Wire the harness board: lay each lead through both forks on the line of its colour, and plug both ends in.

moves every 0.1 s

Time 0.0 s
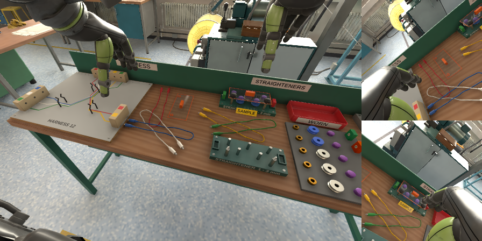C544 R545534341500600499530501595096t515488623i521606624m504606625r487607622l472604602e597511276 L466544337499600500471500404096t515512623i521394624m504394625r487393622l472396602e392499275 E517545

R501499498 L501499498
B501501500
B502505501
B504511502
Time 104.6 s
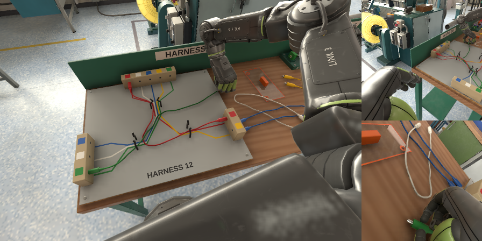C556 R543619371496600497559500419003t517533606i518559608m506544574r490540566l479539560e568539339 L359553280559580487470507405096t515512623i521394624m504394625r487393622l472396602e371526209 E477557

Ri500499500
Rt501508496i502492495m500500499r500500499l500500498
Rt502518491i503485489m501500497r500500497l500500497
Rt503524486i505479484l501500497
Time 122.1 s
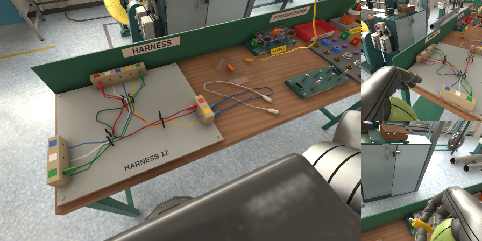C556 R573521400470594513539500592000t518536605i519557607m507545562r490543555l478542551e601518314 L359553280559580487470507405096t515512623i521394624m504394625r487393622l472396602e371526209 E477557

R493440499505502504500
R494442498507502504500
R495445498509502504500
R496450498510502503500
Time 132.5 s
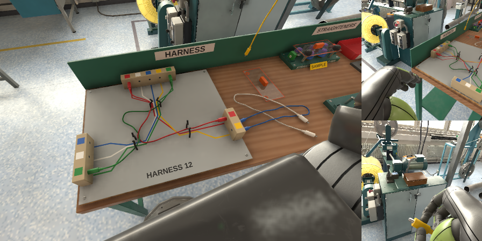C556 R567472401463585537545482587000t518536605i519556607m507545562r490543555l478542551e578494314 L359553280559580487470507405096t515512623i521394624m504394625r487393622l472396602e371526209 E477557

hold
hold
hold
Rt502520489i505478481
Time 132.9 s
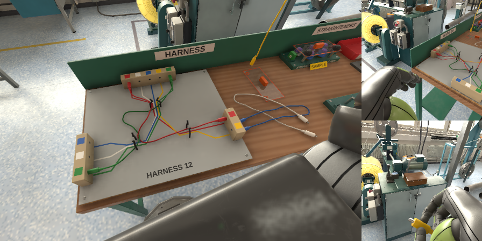C556 R567472401463585537545482587000t518536605i519556607m507545562r490543555l478542551e578494314 L359553280559580487470507405096t515512623i521394624m504394625r487393622l472396602e371526209 E477557

hold
hold
hold
hold
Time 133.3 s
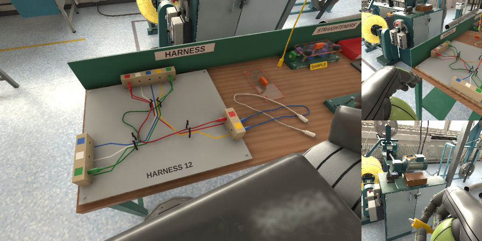C556 R567472401463585537545482587000t518536605i519556607m507545562r490543555l478542551e578494314 L359553280559580487470507405096t515512623i521394624m504394625r487393622l472396602e371526209 E477557

hold
hold
hold
hold
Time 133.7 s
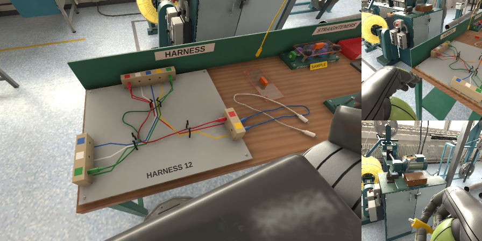C556 R567472401463585537545482587000t518536605i519556607m507545562r490543555l478542551e578494314 L359553280559580487470507405096t515512623i521394624m504394625r487393622l472396602e371526209 E477557

hold
hold
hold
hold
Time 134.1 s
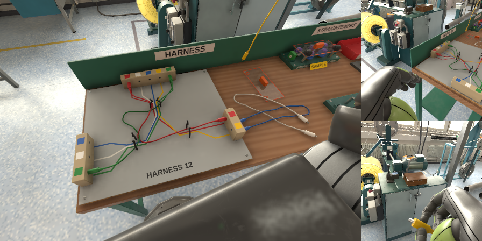C556 R567472401463585537545482587000t518536605i519556607m507545562r490543555l478542551e578494314 L359553280559580487470507405096t515512623i521394624m504394625r487393622l472396602e371526209 E477557

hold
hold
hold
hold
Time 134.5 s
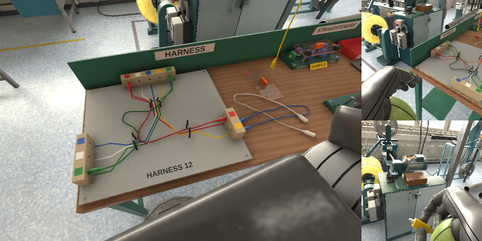C556 R567472401463585537545482587000t518536605i519556607m507545562r490543555l478542551e578494314 L359553280559580487470507405096t515512623i521394624m504394625r487393622l472396602e371526209 E477557

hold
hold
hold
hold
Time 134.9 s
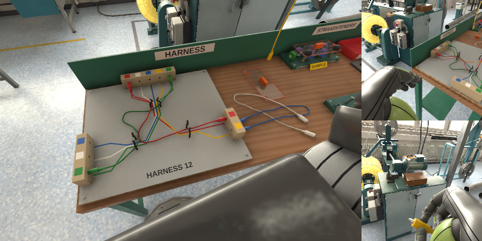C556 R567472401463585537545482587000t518536605i519556607m507545562r490543555l478542551e578494314 L359553280559580487470507405096t515512623i521394624m504394625r487393622l472396602e371526209 E477557

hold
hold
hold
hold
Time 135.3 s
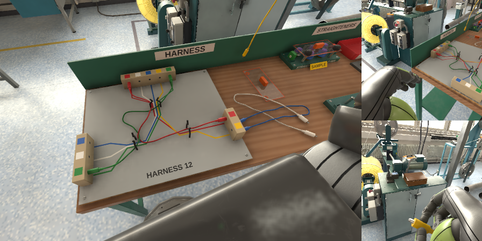C556 R567472401463585537545482587000t518536605i519556607m507545562r490543555l478542551e578494314 L359553280559580487470507405096t515512623i521394624m504394625r487393622l472396602e371526209 E477557

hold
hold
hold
Rt503520490i505478480
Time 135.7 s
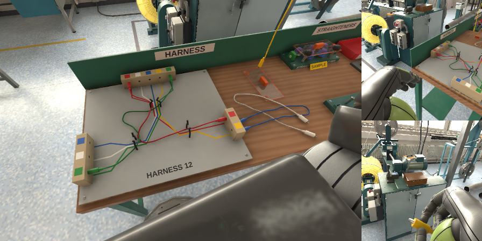C556 R567472401463585537545482587000t518536605i519556607m507545562r490543555l478542551e578494314 L359553280559580487470507405096t515512623i521394624m504394625r487393622l472396602e371526209 E477557

hold
hold
hold
hold
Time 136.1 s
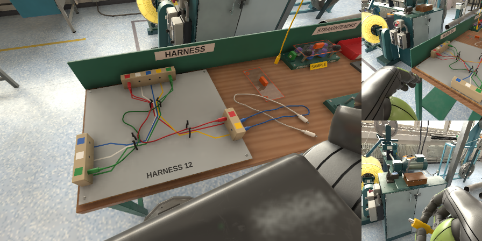C556 R567472401463585537545482587000t518535605i519556607m507545562r490543555l478542551e578494314 L359553280559580487470507405096t515512623i521394624m504394625r487393622l472396602e371526209 E477557

hold
hold
hold
hold
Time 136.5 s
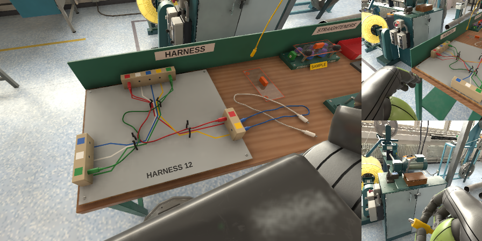C556 R567472401463585537545482587000t518535605i519556607m507545562r490543555l478542551e578494314 L359553280559580487470507405096t515512623i521394624m504394625r487393622l472396602e371526209 E477557

hold
hold
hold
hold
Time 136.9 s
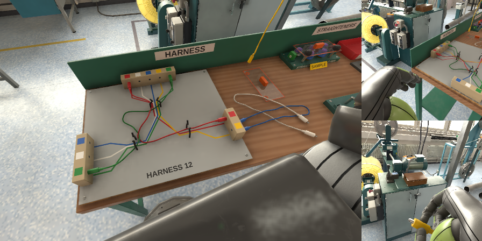C556 R567472401463585537545482587000t518535605i519556607m507545562r490543555l478542551e578494314 L359553280559580487470507405096t515512623i521394624m504394625r487393622l472396602e371526209 E477557

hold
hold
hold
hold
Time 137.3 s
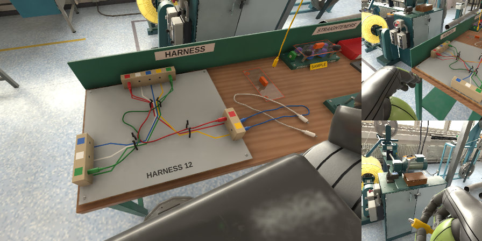C556 R567472401463585537545482587000t518535605i519556607m507545562r490543555l478542551e578494314 L359553280559580487470507405096t515512623i521394624m504394625r487393622l472396602e371526209 E477557

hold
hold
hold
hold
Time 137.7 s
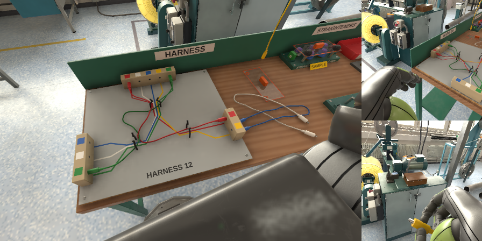C556 R567472401463585537545482587000t518535605i519556607m507545562r490543555l478542551e578494314 L359553280559580487470507405096t515512623i521394624m504394625r487393622l472396602e371526209 E477557

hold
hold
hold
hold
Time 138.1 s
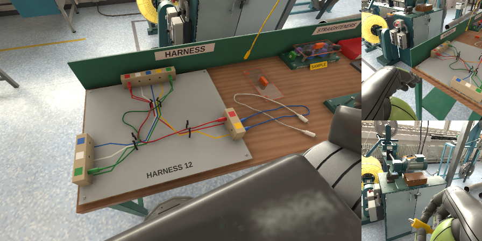C556 R567472401463585537545482587000t518535605i519556607m507545562r490543555l478542551e578494314 L359553280559580487470507405096t515512623i521394624m504394625r487393622l472396602e371526209 E477557

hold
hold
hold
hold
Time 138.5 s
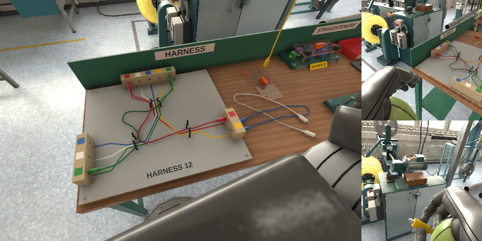C556 R567472401463585537545482587000t518535605i519556607m507545562r490543555l478542551e578494314 L359553280559580487470507405096t515512623i521394624m504394625r487393622l472396602e371526209 E477557

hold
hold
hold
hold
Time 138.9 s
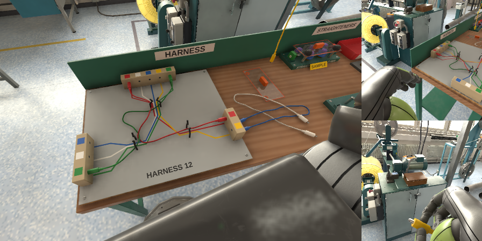C556 R567472401463585537545482587000t518535605i519556607m507545562r490543555l478542551e578494314 L359553280559580487470507405096t515512623i521394624m504394625r487393622l472396602e371526209 E477557

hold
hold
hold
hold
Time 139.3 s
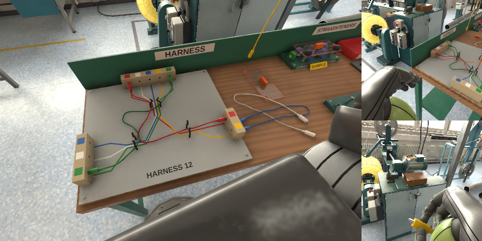C556 R567472401463585537545482587000t518535605i519556607m507545562r490543555l478542551e578494314 L359553280559580487470507405096t515512623i521394624m504394625r487393622l472396602e371526209 E477557

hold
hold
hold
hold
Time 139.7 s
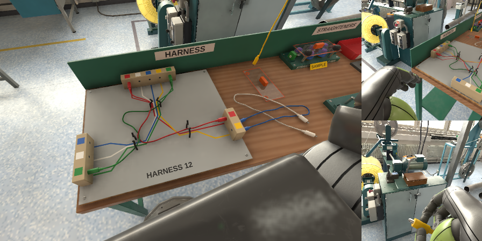C556 R567472401463585537545482587000t518535605i519556607m507545562r490543555l478542551e578494314 L359553280559580487470507405096t515512623i521394624m504394625r487393622l472396602e371526209 E477557

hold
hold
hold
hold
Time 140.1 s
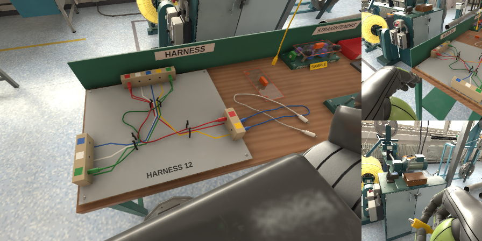C556 R567472401463585537545482587000t518535605i519556607m507545562r490543555l478542551e578494314 L359553280559580487470507405096t515512623i521394624m504394625r487393622l472396602e371526209 E477557

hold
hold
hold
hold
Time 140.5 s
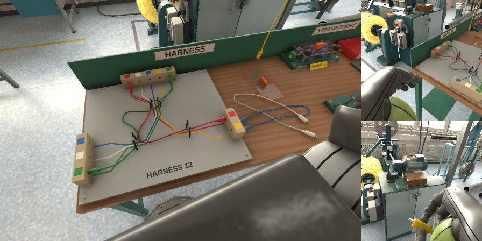C556 R567472401463585537545482587000t518535605i519556607m507545562r490543555l478542551e578494314 L359553280559580487470507405096t515512623i521394624m504394625r487393622l472396602e371526209 E477557

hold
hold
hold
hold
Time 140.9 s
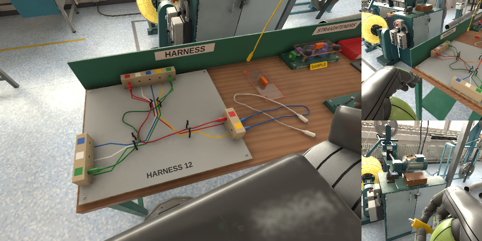C556 R567472401463585537545482587000t518535605i519556607m507545562r490543555l478542551e578494314 L359553280559580487470507405096t515512623i521394624m504394625r487393622l472396602e371526209 E477557

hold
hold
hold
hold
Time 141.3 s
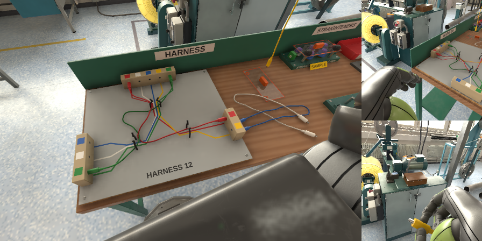C556 R567472401463585537545482587000t518535605i519556607m507545562r490543555l478542551e578494314 L359553280559580487470507405096t515512623i521394624m504394625r487393622l472396602e371526209 E477557

Rt504520490
hold
hold
hold
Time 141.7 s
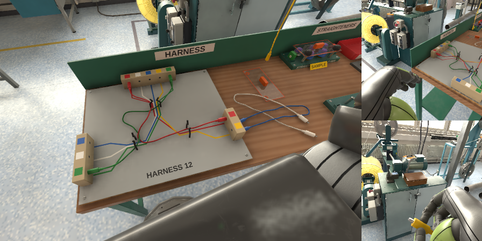C556 R567472401463585537545482587000t519535606i519556607m507545562r490543555l478542551e578494314 L359553280559580487470507405096t515512623i521394624m504394625r487393622l472396602e371526209 E477557

hold
hold
hold
hold
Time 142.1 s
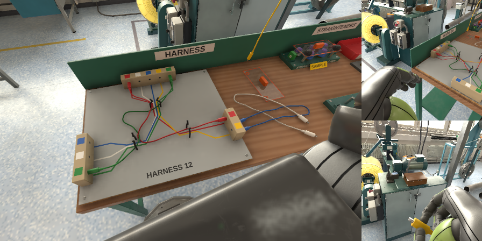C556 R567472401463585537545482587001t519535606i519555607m507545562r490543555l478542551e578494314 L359553280559580487470507405096t515512623i521394624m504394625r487393622l472396602e371526209 E477557

hold
hold
hold
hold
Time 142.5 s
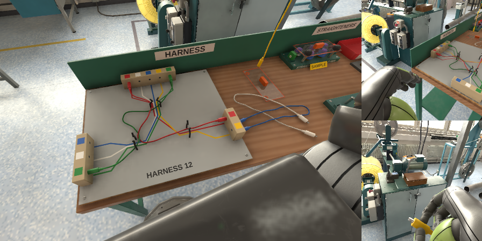C556 R567472401463585537545482587001t519535606i519555607m507545562r490543555l478542551e578494314 L359553280559580487470507405096t515512623i521394624m504394625r487393622l472396602e371526209 E477557

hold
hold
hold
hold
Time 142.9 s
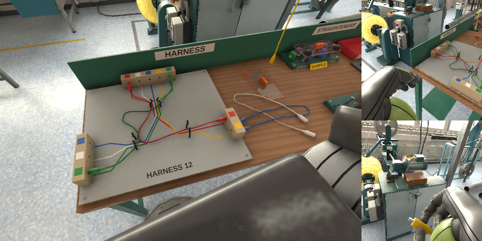C556 R567472401463585537545482587001t519535606i519555607m507545562r490543555l478542551e578494314 L359553280559580487470507405096t515512623i521394624m504394625r487393622l472396602e371526209 E477557

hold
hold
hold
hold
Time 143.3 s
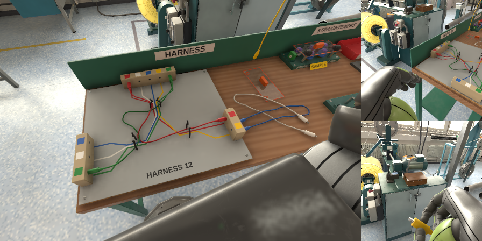C556 R567472401463585537545482587001t519535606i519555607m507545562r490543555l478542551e578494314 L359553280559580487470507405096t515512623i521394624m504394625r487393622l472396602e371526209 E477557

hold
Rt502521488i505479481
hold
hold
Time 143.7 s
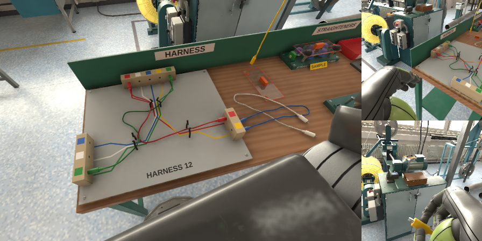C556 R567472401463585537545482587001t519535606i519555607m507545562r490543555l478542551e578494314 L359553280559580487470507405096t515512623i521394624m504394625r487393622l472396602e371526209 E477557

hold
hold
hold
hold
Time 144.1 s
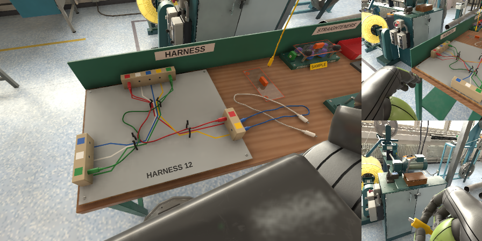C556 R567472401463585537545482587001t519535606i519556607m507545562r490543555l478542551e578494314 L359553280559580487470507405096t515512623i521394624m504394625r487393622l472396602e371526209 E477557

R501500498
R500500497
R499501496499501500500
R498501495498502500500
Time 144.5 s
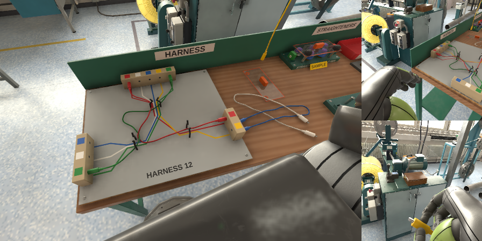C556 R567472401463585537545482587001t519535606i519556607m507545562r490543555l478542551e579494314 L359553280559580487470507405096t515512623i521394624m504394625r487393622l472396602e371526209 E477557

R497502494498502501500
R496502493498502501500
R497502493498502500500
R496502493498502500500
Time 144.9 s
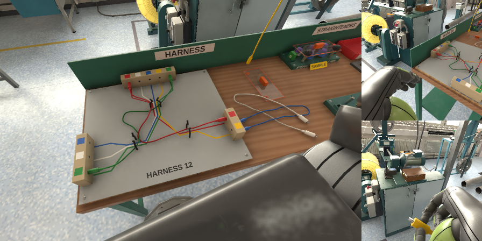C556 R565473399464586535548485586001t519535606i519556607m507545562r490543555l478542551e580495313 L359553280559580487470507405096t515512623i521394624m504394625r487393622l472396602e371526209 E477557

R496503493498502501500
R496503493498503501500
R497502493
R496503493498502500500
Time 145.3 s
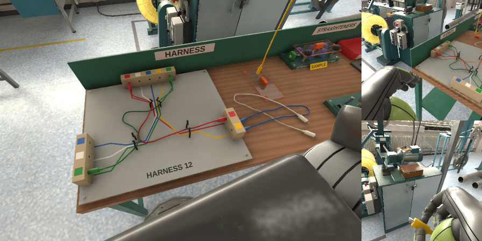C556 R563475396465587534552488585001t519535606i519556607m507545562r490543555l478542551e582496313 L359553280559580487470507405096t515512623i521394624m504394625r487393622l472396602e371526209 E477557

R494505492497502501500
R491507492
R484514491498499501500
R476522489497498501500
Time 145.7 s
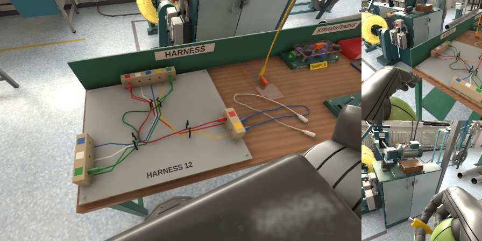C556 R557479392464588532553491584001t519535606i519556607m507545562r490543555l478542551e585498313 L359553281559580487470507405096t515512623i521394624m504394625r487393622l472396602e371526209 E477557

R469529487496496500500
R462534486496494500500
R459537485496494501500
R460539484496494500500
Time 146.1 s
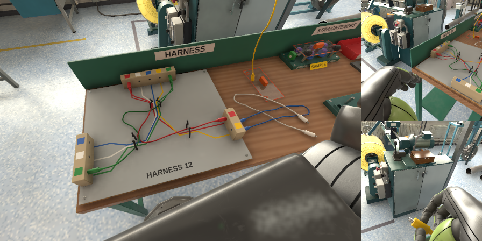C556 R541494386462589524547496588001t519535606i519556607m507545562r490543555l478542551e589505316 L359553281559580487470507405096t515512623i521394624m504394625r487393622l472396602e371526209 E477557

R461540481496493499500
R463540478496492499500e504510504
R465540476497492498500e504509503
R467540474498491497500e502509504
